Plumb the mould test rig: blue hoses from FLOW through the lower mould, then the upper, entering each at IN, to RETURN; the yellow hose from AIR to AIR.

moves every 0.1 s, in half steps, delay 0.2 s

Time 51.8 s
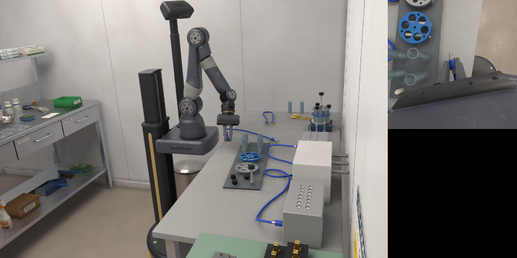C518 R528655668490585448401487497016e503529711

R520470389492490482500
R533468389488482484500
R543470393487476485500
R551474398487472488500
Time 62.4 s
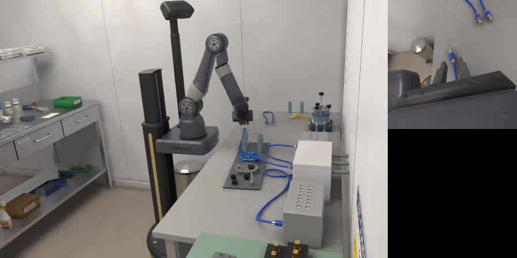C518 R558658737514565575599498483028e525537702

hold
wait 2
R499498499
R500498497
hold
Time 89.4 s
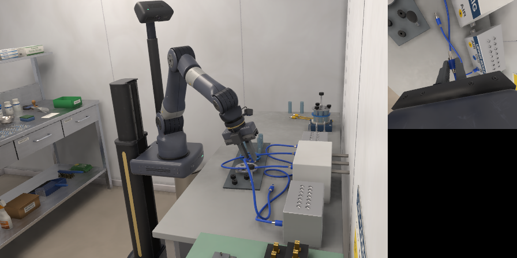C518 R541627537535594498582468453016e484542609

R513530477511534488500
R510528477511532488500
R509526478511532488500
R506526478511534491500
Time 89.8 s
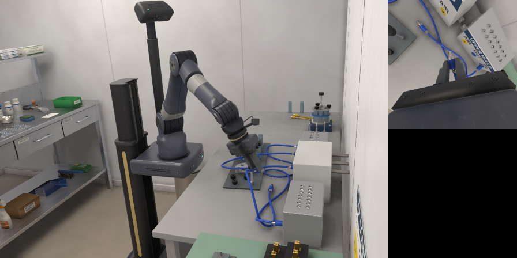C518 R545634531543590495564466431016e486545604

R505524477512534492500
R503524479514534491500
R502524477514534491500
R502524477512534492500
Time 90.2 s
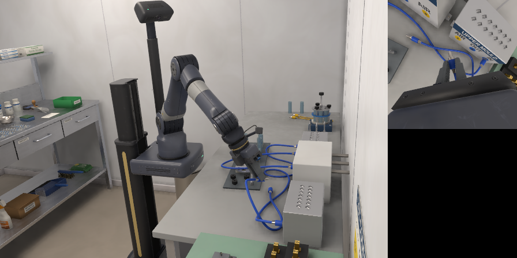C518 R547640526547588492542470414016e487549599

R505522477511532491500
R505524477512532489500
R503524479514534491500
R503524479514534491500
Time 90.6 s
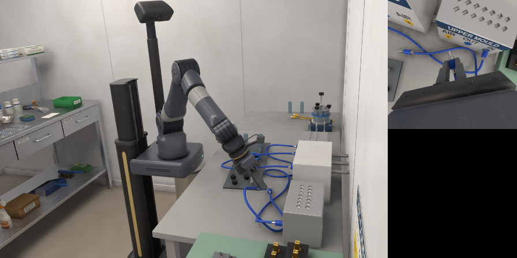C518 R548646521550586488517477404016e487553595

R503524479514532491500
R503524476512532489500
R503524476514532488500
R505526477514532488500
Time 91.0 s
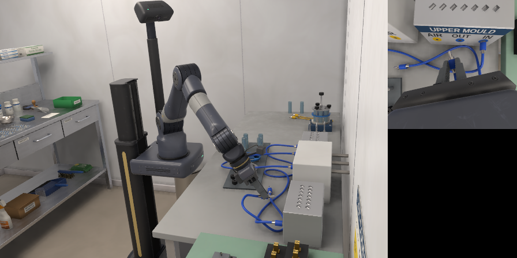C518 R548652516553584484491487401016e488557591

R510530477512530489500
R517530481508522494500
R521528486504510498500
R514516494501504499500
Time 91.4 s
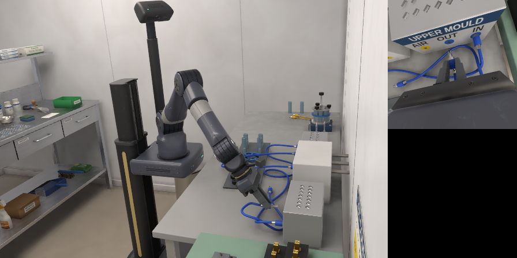C518 R550658511555581480467499405016e490562587

hold
hold
hold
hold
R500498503
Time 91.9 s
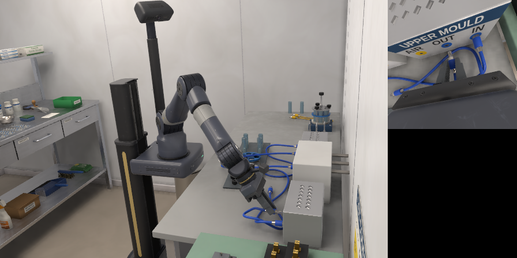C518 R553661509555581479464500407016e492566585

hold
R500498503
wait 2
R508496500
R515494498501500501500
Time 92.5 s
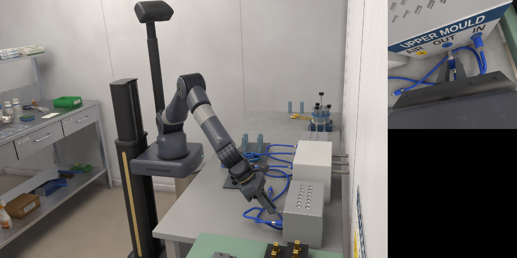C518 R553661509555581479464500407016e492566585

R517496496
R514498496
R511498497
R511498497
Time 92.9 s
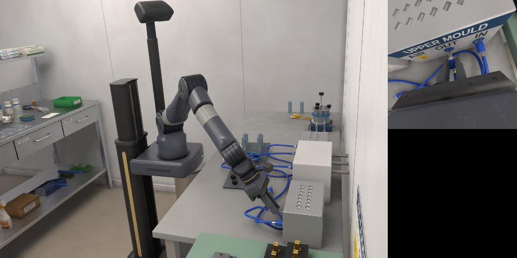C518 R556661509554582480464500407016e493567585

R511498497
R513498498
R510498498
R510500498
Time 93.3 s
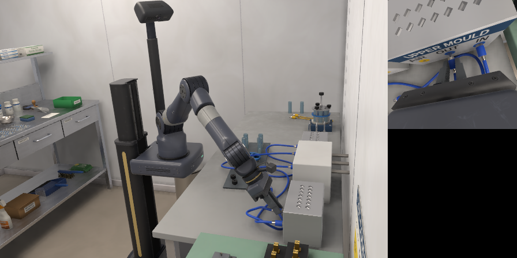C518 R558660508554582480464501407016e495568584

hold
hold
R514500496
R521498495497500497500
R526498492
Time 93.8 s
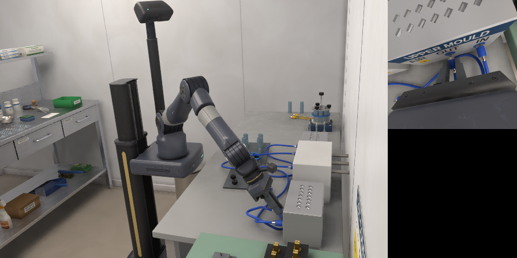C518 R558660508553582480464501407016e495569584

R529498491497500494500
R535498488
R539498487
R539498487
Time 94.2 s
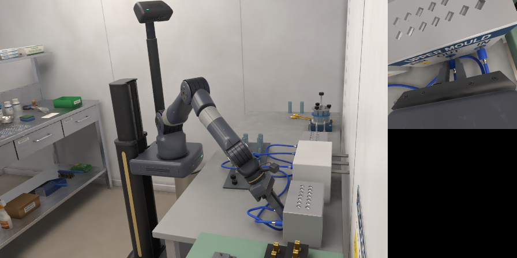C518 R560660507553582480464500407016e496570584

R528498490
R522498493
R511498497497500494500
R503498500
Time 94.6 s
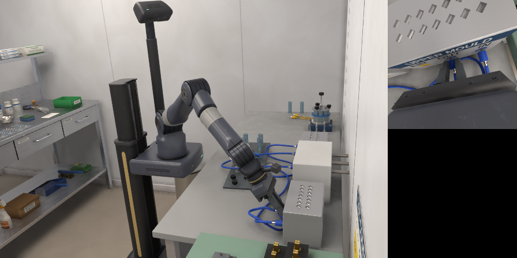C518 R561661507553583480464500407016e497571584

R496498504498500496500
hold
R497498506
hold
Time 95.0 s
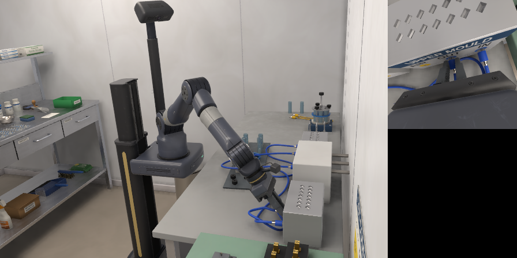C518 R561661507554582479464500407016e496570584

R497498506500500500500
hold
R496498504
R496498504500500500515
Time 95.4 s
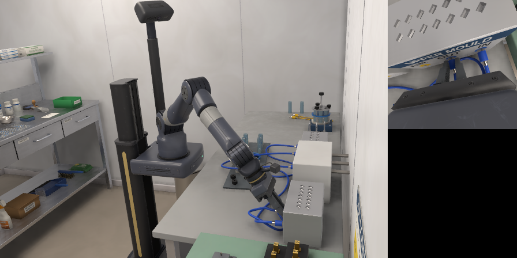C518 R561661507554582479464500407016e496569584

hold
hold
hold
R496496502
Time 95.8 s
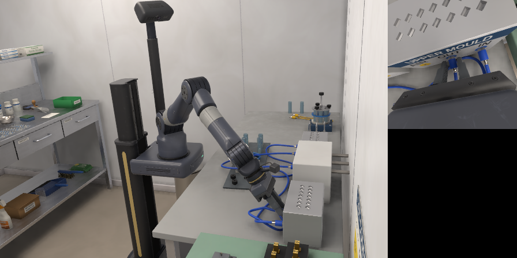C518 R560661507554582479464500407030e496569584

R486482506
R476462511500498500500
R473444518499488501500
R476436527497480503500
